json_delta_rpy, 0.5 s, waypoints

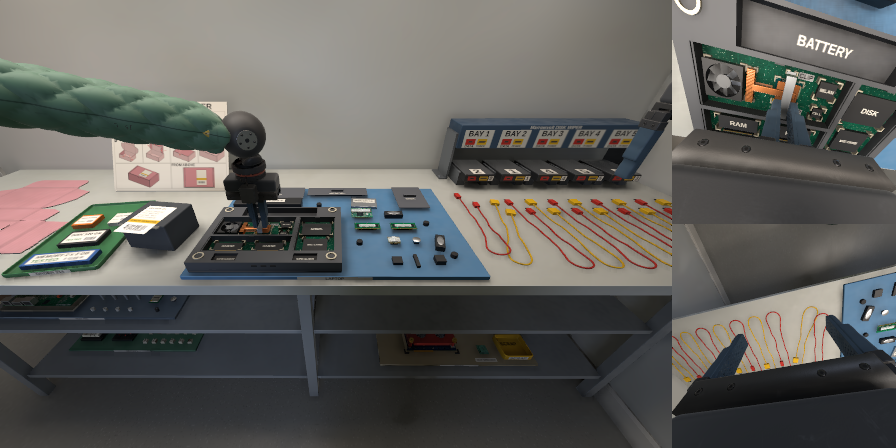R 525 -512 1103, 0 0 -100, 0 100 0, 110. L 672 183 910, 1 0 -100, 0 -100 0, 11. Head 0 33. Camera 148 -3 1256, 83 0 -56, 0 -100 0

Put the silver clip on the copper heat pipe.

{"right": {"position": {"x": -0.4, "y": 0.7, "z": 0.6}}, "left": {"position": {"x": -0.2, "y": -1.0, "z": -8.1}, "rotation": {"roll": -0.1, "pitch": 0.0, "yaw": 0.0}, "grip": 0.00}}
